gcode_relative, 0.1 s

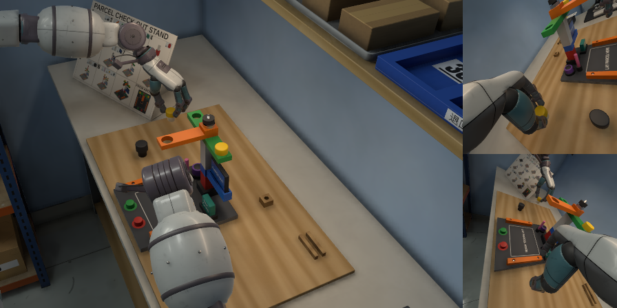R 542 97 147, 0 -1 -100, 58 82 -1, 38, tips 21 18 153, 21 98 154, 9 54 93. L 696 537 126, 3 -2 -100, -72 69 -4, 25, tips 21 -34 153, 30 -79 155, 6 -79 154. Base. Camera 268 -699 1057, 35 67 -65, 90 -44 3

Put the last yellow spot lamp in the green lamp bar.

T1 G91 G1 X0.0 Y0.0 Z0.0 A0.0 B0.0 C0.0 S37.8
T2 G91 G1 X9.6 Y-15.0 Z15.2 A-0.2 B0.0 C0.5 S10.0
T2 M100 (thumb) 0.3 -1.0 -0.4
